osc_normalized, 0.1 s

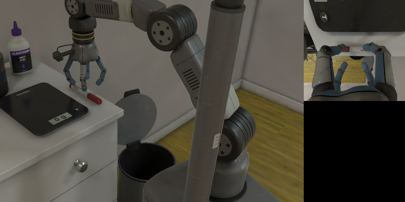R 426 181 872, -1 0 -100, 87 -50 -1, 57, tips 0 -35 123, 35 0 123, 0 35 123, -35 0 123. Camera -458 552 1408, 70 -48 -53, -54 -84 5

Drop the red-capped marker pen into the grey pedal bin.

[0.001, 0.000, -0.048, 0.000, 0.000, 0.000, 0.25, 0.000, 0.015, 0.000, -0.014, 0.000, 0.000, 0.000, -0.014, 0.000, 0.011, 0.000, 0.000]
